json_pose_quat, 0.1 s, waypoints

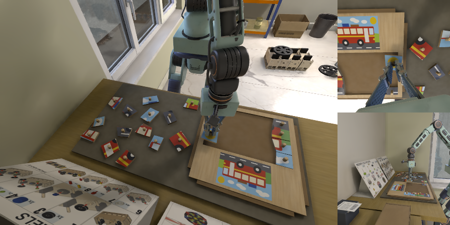R 504 164 79, 0 0 -100, 23 -97 0, 11. Base. Camera 825 151 576, -57 -25 -78, -32 94 -7
{"arm": {"position": [0.504, 0.164, 0.079], "rotation": [0.001, -0.993, -0.118, -0.002], "gripper": 0.011}, "base": [0.000, 0.000, 0.000]}

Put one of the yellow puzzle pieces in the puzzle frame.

{"arm": {"position": [0.508, 0.175, 0.065], "rotation": [0.002, -0.987, -0.163, -0.006], "gripper": 0.000}, "base": [0.001, 0.000, 0.001]}
